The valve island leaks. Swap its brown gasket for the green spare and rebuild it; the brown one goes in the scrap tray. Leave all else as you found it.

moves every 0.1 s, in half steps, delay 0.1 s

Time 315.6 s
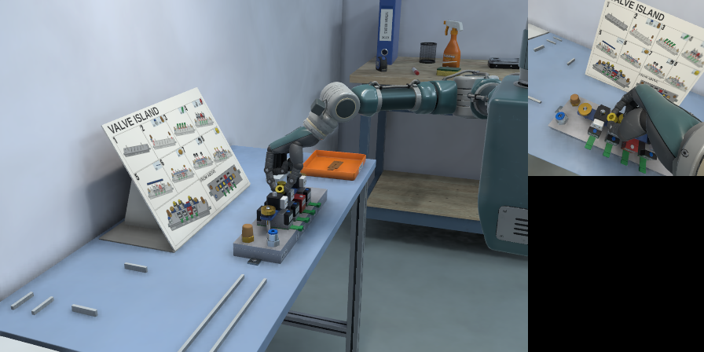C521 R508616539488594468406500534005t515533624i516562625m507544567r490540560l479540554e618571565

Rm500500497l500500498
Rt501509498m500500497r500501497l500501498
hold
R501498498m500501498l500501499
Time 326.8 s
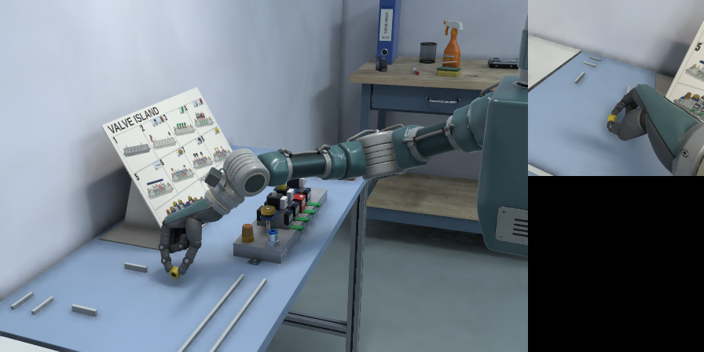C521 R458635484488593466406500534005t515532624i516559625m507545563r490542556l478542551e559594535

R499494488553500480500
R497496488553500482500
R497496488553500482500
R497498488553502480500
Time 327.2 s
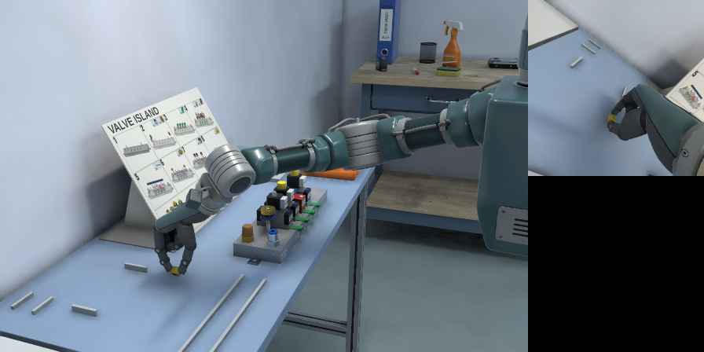C521 R458635484503600507406500534004t515533624i516559625m507545563r490543556l478542551e547587526

R497498488553502480500e445462430
R497500488553500482500e450464426
R499500488553500482500
R499502488553500480500
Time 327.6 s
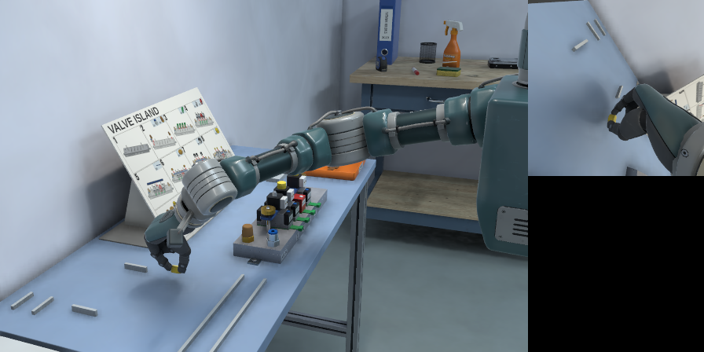C521 R458634483516589543406500534004t515533624i516559626m507545563r490543556l478542551e537580511

R498502490549500483500
R498502492544500485500
R500500494530500490500e490510445
R501500496519500493500
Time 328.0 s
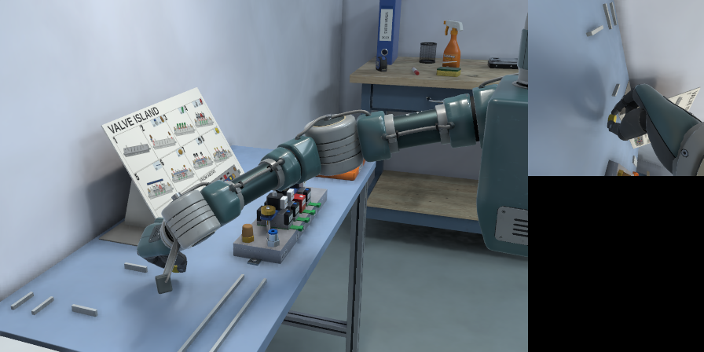C521 R458634482523573565406500534004t515533624i516559626m507545563r490543556l478542551e532579496

R502500500510500498500
hold
hold
Rt502511497
hold
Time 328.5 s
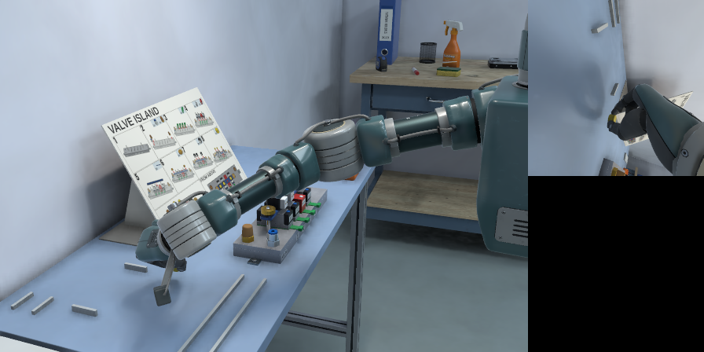C521 R458634483524570567406500534004t515533624i516559626m507545563r490543556l478542551e532580494

hold
R500518498
R497536497e508532482
R499534496e508534482
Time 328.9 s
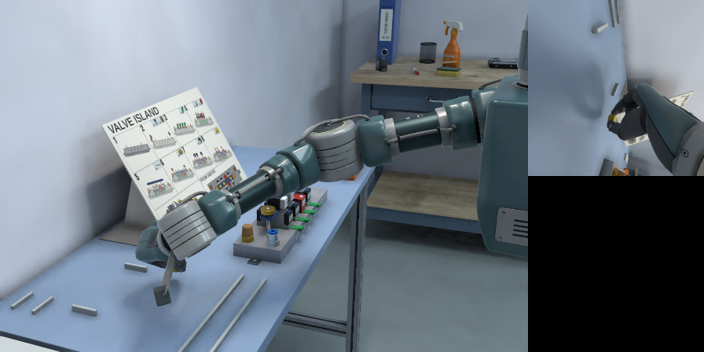C521 R458637483524571567406500534004t516533624i516560626m507545563r490543556l478542551e533583492

R501518498t502508498i501492498e506524490
Rt500503499i500497499
R502502500t500499500i500501500
Rt500499500
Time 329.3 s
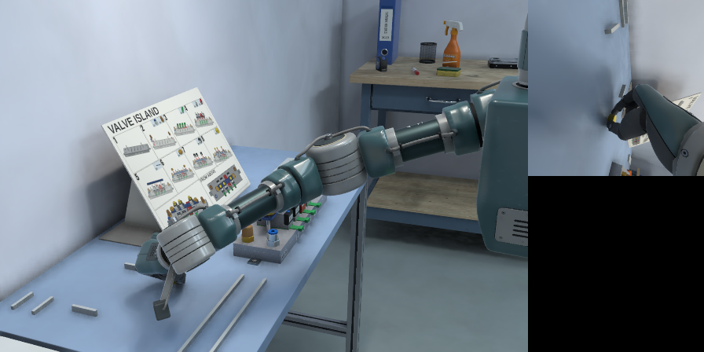C521 R457640482524571567406500534005t516532624i516560626m507545563r490543556l478542551e533586491

Rt500498500i500502500
Rt500498500i500502500
Rt500494500i500506500m500500502r500499501l500499501
Ri499507500m500498504r500499502l501498503
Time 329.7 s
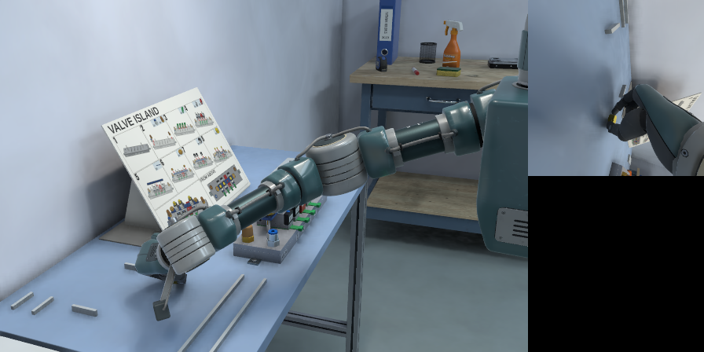C521 R457640482524571567406500534009t516530624i516563626m507545563r490543556l478542551e533586491

Rm500498507r500498506l501498505
Rm500499507r500499504l500499504
R502494501m500501506r500497504
R502474501m500500502r500498503l500500502
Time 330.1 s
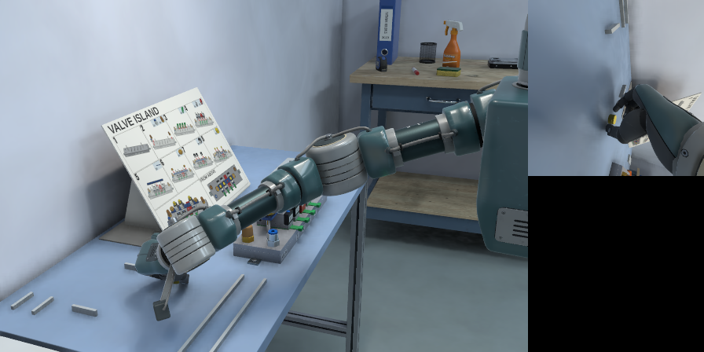C521 R457640482524571567406500534016t516525624i515569626m507543571r490541561l478539556e533585491

R502456500494500501500m500500502r500499503
R504458501477500508500m500500502r500500502l501500502
R507472504460500514500r500500502
R507480511451500517500r500500502l500500502e522498585
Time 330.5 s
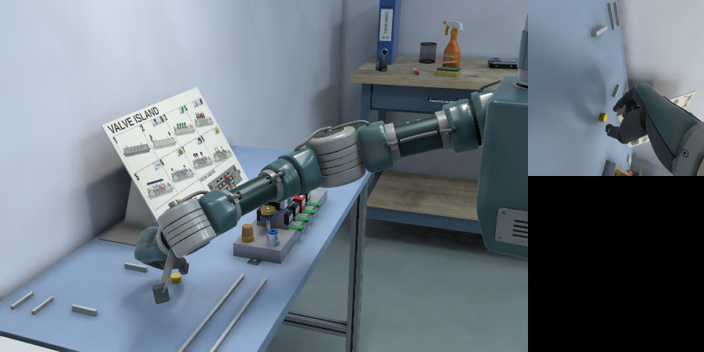C521 R457634482521578559406500534016t516525624i515569626m507543574r490539564l479539558e535583501

R507482511449500517500r500501501e526492586
R506480509449500519500r500501501l500500501e532498583
R506482507449500519500e538512575
R506486507453500516500
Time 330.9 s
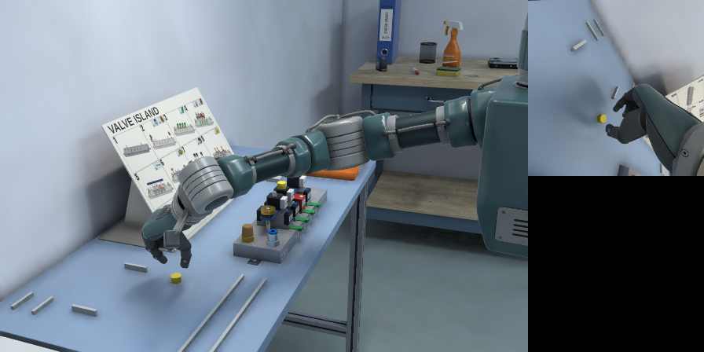C521 R458630483508597523406500534016t516525624i515569626m507543574r490540566l478539559e541583518

R506488507460500514500
R505492503471500509500
R502494501483498506500
R501498498492498502500
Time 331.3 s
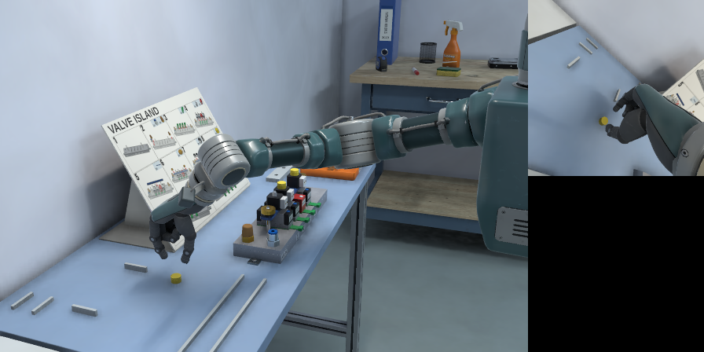C521 R458629484500600501406500534016t516525624i515569626m507543574r490540566l478539559e547587526

R501498498498500500500
hold
hold
Rt499500500
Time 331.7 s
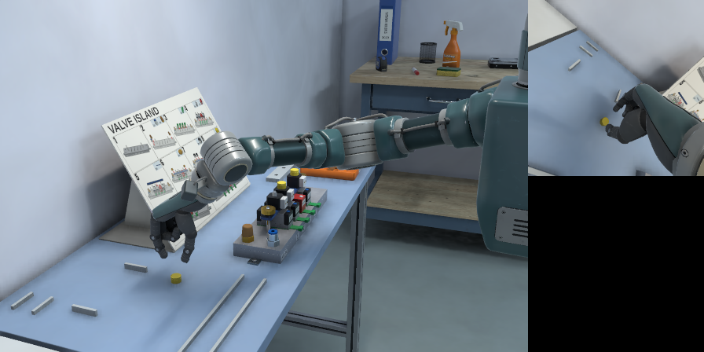C521 R458629484500600500406500534016t515525624i515569626m507543574r490540566l478539559e548587526

Rt499495501i500506501m499500505
Rt499484502i500518501m498505523
Rt500472501i503526501m497528544
Rt500469498i506525499m500551543
Ri505518497m501550527
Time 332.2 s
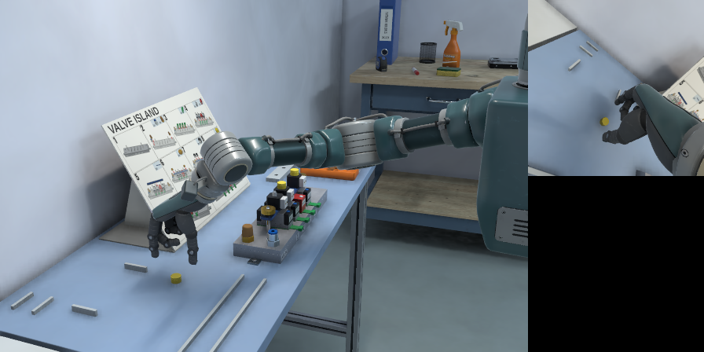C521 R458629484500600500406500534068t515499626i518596627m505568618r490540566l478539559e548587526

Rt500489497i505509497m501538507
Rm501519500
hold
hold
